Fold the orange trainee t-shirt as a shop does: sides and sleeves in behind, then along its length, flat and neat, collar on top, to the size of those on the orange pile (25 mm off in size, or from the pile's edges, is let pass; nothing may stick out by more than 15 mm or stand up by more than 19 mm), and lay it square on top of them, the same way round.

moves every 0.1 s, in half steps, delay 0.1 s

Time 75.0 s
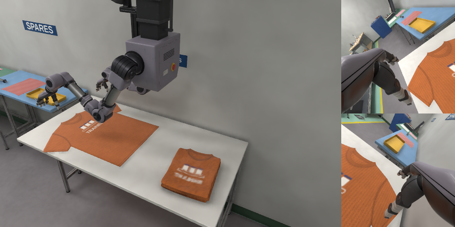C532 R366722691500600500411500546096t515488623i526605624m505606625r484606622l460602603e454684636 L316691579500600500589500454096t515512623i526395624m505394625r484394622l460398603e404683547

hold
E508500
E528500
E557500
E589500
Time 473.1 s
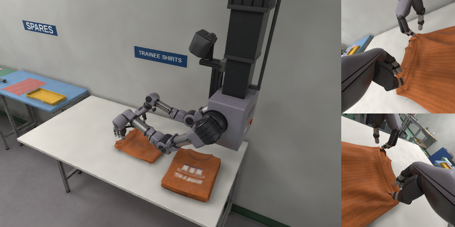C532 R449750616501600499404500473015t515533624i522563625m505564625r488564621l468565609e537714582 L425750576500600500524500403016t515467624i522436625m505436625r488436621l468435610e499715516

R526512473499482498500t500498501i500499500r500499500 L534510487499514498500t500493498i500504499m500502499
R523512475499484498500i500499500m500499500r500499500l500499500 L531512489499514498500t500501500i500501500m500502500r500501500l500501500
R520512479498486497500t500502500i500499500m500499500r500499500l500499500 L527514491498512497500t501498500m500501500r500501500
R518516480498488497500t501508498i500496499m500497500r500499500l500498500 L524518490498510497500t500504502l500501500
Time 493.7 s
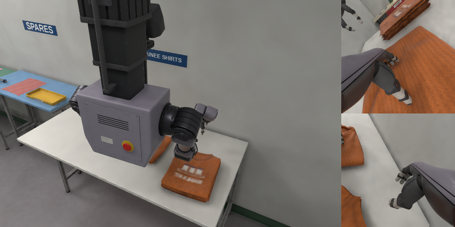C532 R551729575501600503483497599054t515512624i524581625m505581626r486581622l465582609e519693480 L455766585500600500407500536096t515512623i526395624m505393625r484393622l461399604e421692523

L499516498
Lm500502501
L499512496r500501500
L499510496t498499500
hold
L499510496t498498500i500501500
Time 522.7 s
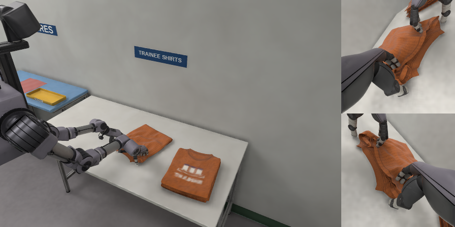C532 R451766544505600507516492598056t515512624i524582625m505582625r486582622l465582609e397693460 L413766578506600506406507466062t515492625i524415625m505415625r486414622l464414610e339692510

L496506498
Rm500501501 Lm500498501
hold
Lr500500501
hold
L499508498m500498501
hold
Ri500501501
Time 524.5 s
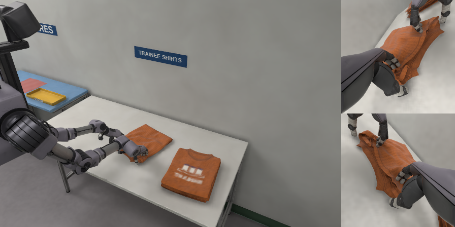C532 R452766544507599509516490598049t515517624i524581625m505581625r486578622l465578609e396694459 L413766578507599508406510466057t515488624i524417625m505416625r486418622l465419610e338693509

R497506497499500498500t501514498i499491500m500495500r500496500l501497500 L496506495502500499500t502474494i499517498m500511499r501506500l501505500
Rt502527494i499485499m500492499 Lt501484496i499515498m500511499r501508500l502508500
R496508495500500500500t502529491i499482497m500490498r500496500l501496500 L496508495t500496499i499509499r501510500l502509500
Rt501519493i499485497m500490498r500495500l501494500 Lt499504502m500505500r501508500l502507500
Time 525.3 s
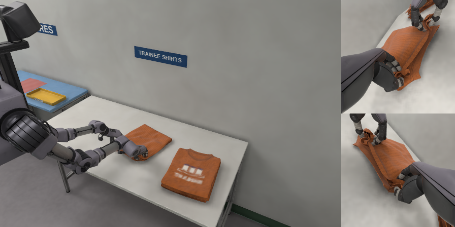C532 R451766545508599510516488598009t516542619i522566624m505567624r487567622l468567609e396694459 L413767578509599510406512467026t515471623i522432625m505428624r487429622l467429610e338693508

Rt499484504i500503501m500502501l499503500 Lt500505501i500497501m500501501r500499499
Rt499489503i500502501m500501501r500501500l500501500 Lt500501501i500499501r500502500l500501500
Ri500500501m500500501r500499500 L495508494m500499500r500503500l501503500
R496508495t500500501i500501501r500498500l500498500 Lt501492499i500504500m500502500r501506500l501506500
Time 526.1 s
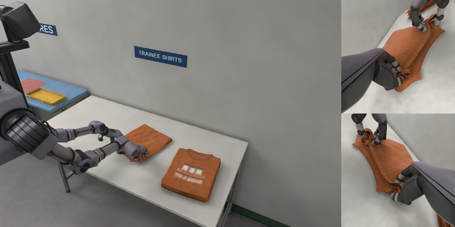C532 R451766545509599512516487598019t516533623i522565624m505566625r488564622l468565609e395694458 L413766578510599511407513467003t517455619i522439624m505434624r488435621l468434610e338694508

Li499512497m500506499r500504500
R498510494t502515493i499487496m500494498r500498500l500498500 Lt502488495m500507498r500504500l501503500
Rt502515493i499486496m500493498r500497500 Li499513496m500507498
R496508493l500498500 L493510495501500502500t502486494i499514496m500508498r500504500l501503500
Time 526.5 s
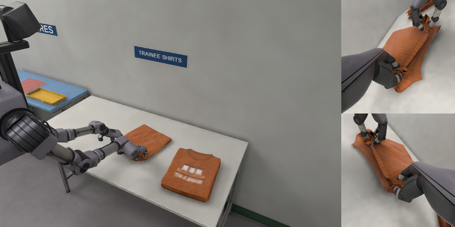C532 R451766545509599512516487598004t516545620i522563624m505563624r488562622l469562609e395694458 L414766578510599511407513467001t516454619i522439624m505436624r488438622l469438610e338693508

R496508493499500498500t502516493i499486496m500493498r500497500l500498500 Li499514495
Rt502517492i499485495m500493497l500498500 Lt502485493i499515495m500508498r500504500
Rm500492497 L493510495l500502499
R496510493t502518491r500498500l500498500 Lm500508497
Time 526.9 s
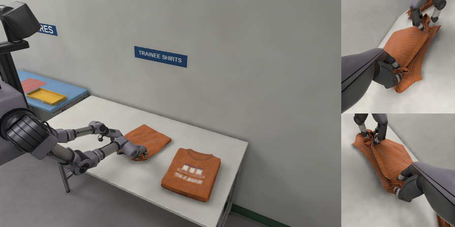C532 R451766545510599512516486598003t516545620i522563625m505562624r488559622l469559609e395694458 L414766578510599512407514467001t516454620i522440625m505437625r488441623l470442609e338694507

R495510494 Lt502484492m500508497r500503499l500501500
L494510492500500500500i499515494
R496508493
Lm500508497l500501500
hold
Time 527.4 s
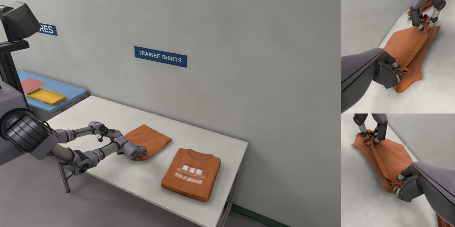C532 R451766545510599512516486598003t516545621i522562625m505562625r488558622l470558609e395695458 L414766577511599513407515467001t516454620i522440625m505437625r488441622l470443609e337694507

Ri499484495
hold
Rm500492497 Li499516494
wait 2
Rt502519491m500491497 L495502497497500503500t502486494i499514495l500499500
L492504494494500508500t500497499i499508498m500504499r500499499l499497500
Rr500498500l500499500 L491504495492500509500t499513503i500497500m500498500r499493499l499494500
L488502495492500509500t499514504i500498500m500500501r500496500
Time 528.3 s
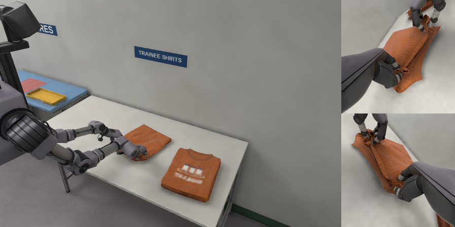C532 R451766545510599512516486598003t516545621i522563625m505562625r488558622l470558609e395695458 L413766577508599510406511467002t516455621i522439625m505438625r488441622l469441609e338693507

R495510494i499483494 L486502493492500509500t499518504i501494500m500496500r499494500l499493500
L486502493492500506500t499509502i500497500m500499500r500499500l499497500
Rr500499499 L486502493t500507501i500495500m500495500r500496500l499495500
L486502493t500501500i500498500m500498500r500499500l500499500
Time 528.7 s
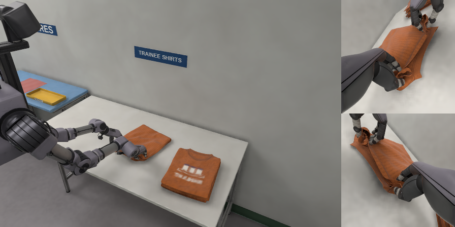C532 R451766545510599512516486598003t516545621i522562625m505562625r488557622l470557609e395694458 L411766576504600505406506466024t515472625i522433625m505434625r488435622l468434609e338694508

L489502493502500499500t500503500i500495500m500495500r500495500l499496500
L492502494505500496500t500506500i501493500m500493500r499492500l499494500
L493502495508500494500t500509500i501489500m500489499r499487499l498491500
L496504495508500494500i501490500m500491499r499492500
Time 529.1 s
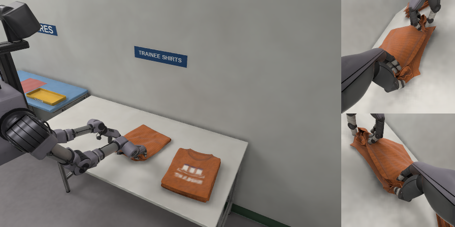C532 R451766545510599512516486598003t516545621i522562625m505562625r488557622l470557609e395694458 L409766575506600507406508467035t515477625i523427625m505426626r487428622l467429610e335696505

L499502498509500492500i500496500m500494499r500497500l499496500
L499502498509500492500i500501500r500501500
L497502497506500495500i500503500m500502501r500502500
Li500503500m500504501
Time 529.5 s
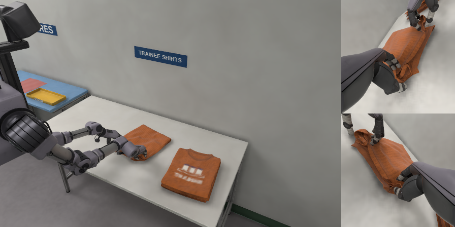C532 R451766545510599512516486598003t516545621i522562625m505562625r488557622l470557609e395694458 L409766575511598514407515468047t515482625i523421625m505419624r486422621l466423610e333697502

Lt500494499m500500501r500502500l500501500
Lt501488498i500504499m500500499r500502500l500502500
Lt501485497i500506499m500501499r500502500
Lt500492499i500504500r500502500l500502500
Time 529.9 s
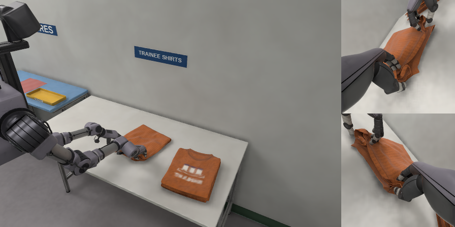C532 R451766545510599512516486598003t516545621i522562625m505562625r488557622l470557609e395694458 L409766575512598514407516468037t516475623i523425625m505421625r487425621l466424610e333697502

L499502498t500499500i500501500r500503500l500502500
L499504496r500503500l501503500
Lt500503501r500503500
Lt500503501
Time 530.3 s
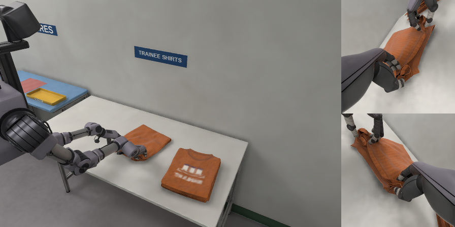C532 R451766545510599512516486598003t516545621i522562625m505562625r488557622l470557609e395694458 L409766575512598514407516468031t516471623i523427625m505422624r487428621l467427610e333697502

Lt499503501i500499501m500501501
L499502498t500503501
hold
L499504498t500501500r500501500l500501500
L499508498l500502500
L499508498
Lr500501500
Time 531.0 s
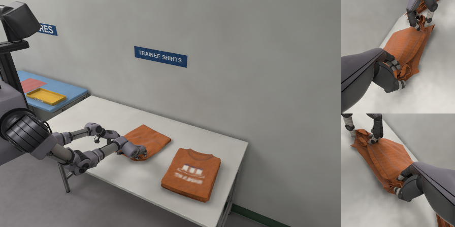C532 R451766545510599512516486598003t516545621i522562625m505562625r488557622l470557609e395694458 L409766575512598514407516468035t515475624i523427625m505423625r487429621l467429610e334697502

hold
hold
hold
L497506497
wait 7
Lm500501500
L499506498t500502501i500501500m500502500r500499500l500499500
L502508499502500499500i500503500m500504500
L502506499m500505500
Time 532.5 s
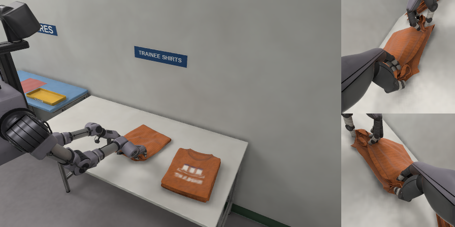C532 R451766545510599512516486598003t516545621i522562625m505562625r488557622l470557609e395694458 L410766575512598515407516468035t516476624i523428625m505424625r487430621l467429610e334697502

L500508497502500499500t499499500i500503500m500505500r500501500l500501500
L500508497i500501500m500501500r500502500l500502500
L500506497502500499500t500488498i500506499m500503499r500505500l501504500
L502506499t502477493i499511497m500505498
L502504499502500499500t503469488i499516495m500509497l501503500
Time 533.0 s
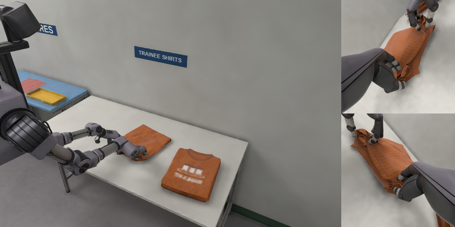C532 R451766545510599512516486598003t516545621i522562625m505562625r488557622l470557609e395695458 L410766575513598516407517468026t515471624i522432625m505429625r487432621l467432610e334697502

L500504500502500499500t503477491i499514496m500508498r500503500l501503500
L499506498502500499500m500506499r500503500l501503500
L500504500502500499500i499510497m500505499r500503500l501503500
L502504499t502489496i499512497m500506499r500504500l501503500
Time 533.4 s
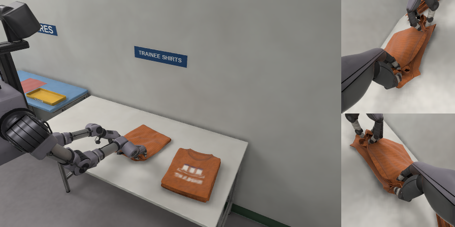C532 R451766545510599512516486598003t516545621i522562625m505562625r488557622l470557609e395694458 L411767576514598517407519468001t516453618i522439623m505435624r488436622l468435610e334697502

L502506499502500499500t502488495l501503500
L502506499i499513496m500506499r500504500
Lt502486494i499514496m500506499r500504500l501503500
L502506499500500500500i499514495m500506498
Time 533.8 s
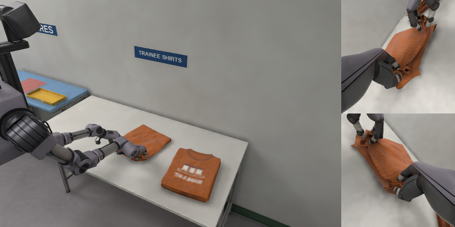C532 R451766545510599512516486598003t516545621i522562625m505562625r488557622l470557609e395694458 L412767576515597518407520468000t516454619i522440624m505437624r488439622l469439610e334697503

L499506498t502485493m500506498
L497506497502500499500t502484493i499515495m500506498r500503499l500502500
hold
Lm500506498
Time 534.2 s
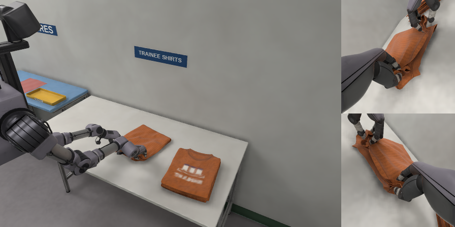C532 R451766545510599512516486598003t516545621i522562625m505562625r488557622l470557609e395694458 L412767576516597519408521469000t516454620i522440625m505438624r488440622l470441610e334697502

Lt502483492i499516494m500507498r500504500l500501500
hold
Li499517494l500501500
Lm500507497
Lt502482491r500503499
Lm500508497l500501500
L499502498500500500500
L499498498497500503500t502486494i499514495m500506498r500502499l500499500
L499496498489500506500t500498500i499508497m500504499r500500499l499497500
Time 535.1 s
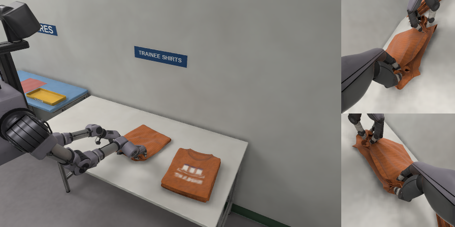C532 R451766545510599512516486598003t516545621i522562625m505562625r488557622l470557609e395695458 L412766576516597519407522469000t516454620i522440626m505440625r488442623l470444610e334697502

L497494500485500507500t499513503i500499499m500498500r500495499l499495500
L494492499485500507500t499513504i500499500m500500501r500498499
L493492498485500507500t499515503i500496500m500497500r500495500l499495500
L494492499487500506500t500507501i500498500m500499500r500499500l500498500
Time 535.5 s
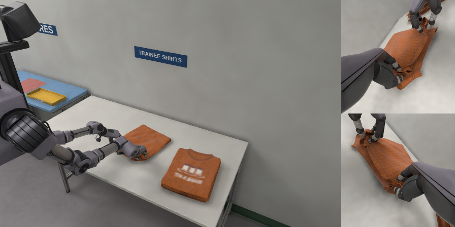C532 R451766545510599512516486598003t516545621i522562625m505562625r488557622l470557609e395695458 L411765576511599509407514467011t515465624i522439625m505438626r488439622l469439610e336695506

L497492497491500505500t500505500i500496500m500496499r500496500l499495500
L500494490t500499500i500499500m500499500r500499500l500499500
L501496489500500497500t500503500i500496500m500497500r500496500l499496500
L495500491502500490500t500506500i501494500m500495500r499494500l499494500
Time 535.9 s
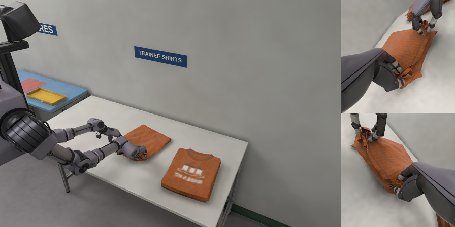C532 R451766545510599512516486598003t516545621i522562625m505562625r488557622l470557609e395694458 L411763575509600504406510467019t515470624i522436625m505436625r488436622l468435610e336695505

L493502495504500486500t500510500i501491500m500491500r499491500l498492500
L493504498506500485500t500511500i501489500m500489500r499490500l498490500
L496504498507500484500r499492500l498492500
L496506498506500485500
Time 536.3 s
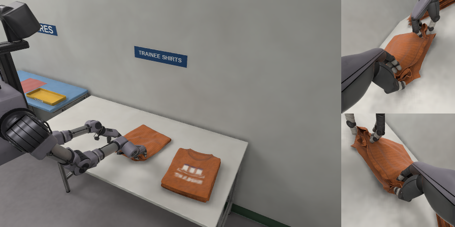C532 R451766545510599512516486598003t516545621i522562625m505562625r488557622l470557609e395694458 L411763574519598507408520467040t515481624i523425625m505425625r487426622l466425610e331698503

L497506497502500490500
L499506498
hold
hold
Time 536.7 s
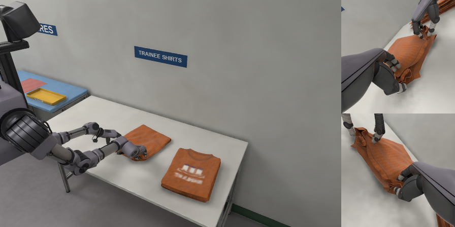C532 R451766545510599512516486598003t516545621i522562625m505562625r488557622l470557609e395694458 L411764574525596509409526467045t515483624i523423625m505423625r486422622l465422610e330699503

hold
L499502498
L499506498
L499508498
L500508500
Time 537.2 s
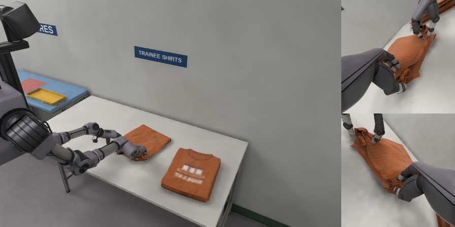C532 R451766545510599512516486598003t516545621i522562625m505562625r488557622l470557609e395694458 L411765574525597509409526467045t515483624i523423625m505423625r486422622l465422610e330699503

L500508500
L499508498
hold
hold
L499506496t499501500
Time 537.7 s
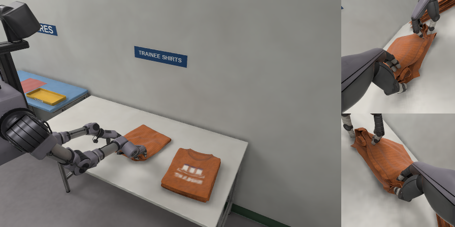C532 R451766545510599512516486598003t516544621i522562625m505562625r488557622l470557609e395694458 L411765574524597509409526467045t515483624i523423625m505423625r486422622l465422610e330698504

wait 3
Lt499501501
hold
hold
L497506497
hold
hold
L499506498
L502506499t499502500
L504506499
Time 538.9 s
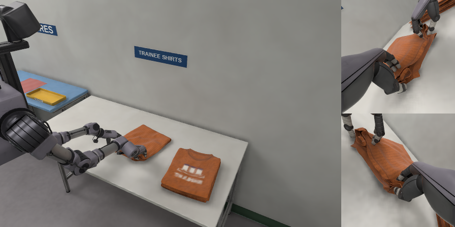C532 R451766545510599512516486598003t516545621i522562625m505562625r488557622l470557609e395694458 L411765575524597509409526467046t515484625i523423625m505423625r486422622l465422610e331698504

L504506499
L504504499
L504504499t500499500
L504504499
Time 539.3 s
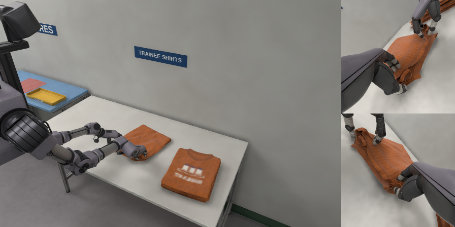C532 R451766545510599512516486598003t516545621i522562625m505562625r488557622l470557609e395695458 L412765575524597509409526467048t514486625i523423625m505423625r486422622l465422610e332698505

L504504499t500498499
L507504499
L507504499t500498500
L507502499
